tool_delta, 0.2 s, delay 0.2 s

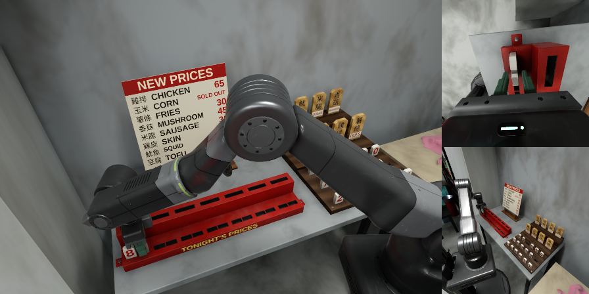R -247 660 445, 1 100 0, -33 0 94, 28. Base. Camera 685, -3 61 79, 100 5 0

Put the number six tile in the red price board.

R486499457500500500500 B500500500
